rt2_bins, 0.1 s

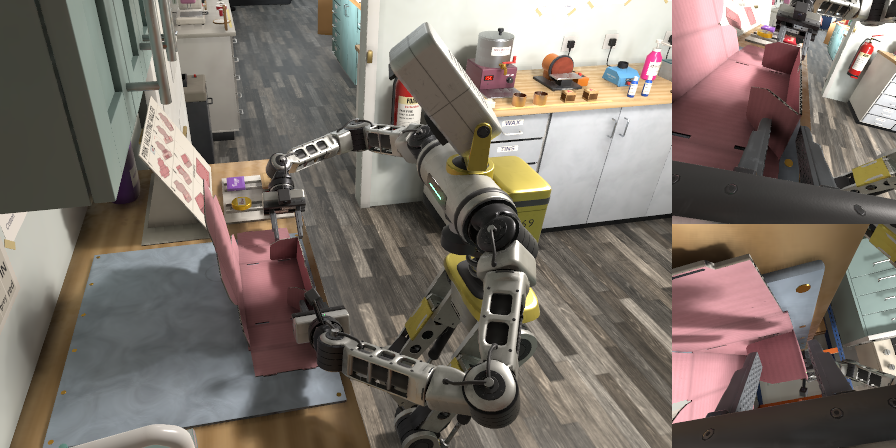R 428 -181 41, -1 85 -53, -100 -1 0, 50. L 410 93 37, 5 -96 -28, -100 -6 0, 28. Base. Camera 537 993 842, -16 -82 -55, -98 19 1

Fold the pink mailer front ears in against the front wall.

0 137 119 129 117 128 125 159 131 133 128 131 128 126 142 128 128 128
